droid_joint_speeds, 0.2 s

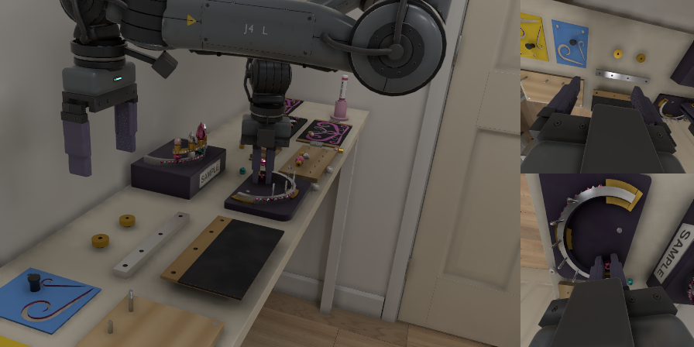R joints 25 23 -72 79 -56 -52 9, 306 -88 849, 0 0 -100, 94 34 0, 15. L joints -1 0 4 99 -2 -98 -2, 426 269 991, 0 0 -100, 0 -100 0, 94. Torso joints 677. Base. Camera 29 817 1247, 27 -88 -38, -94 -33 8

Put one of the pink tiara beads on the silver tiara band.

[0.00, 0.00, 0.00, 0.00, 0.00, 0.00, 0.00, 0.99, 0.00, 0.00, 0.00, 0.00, 0.00, 0.00, 0.00, 0.00, 0.000, 0.000, 0.000, 0.00]
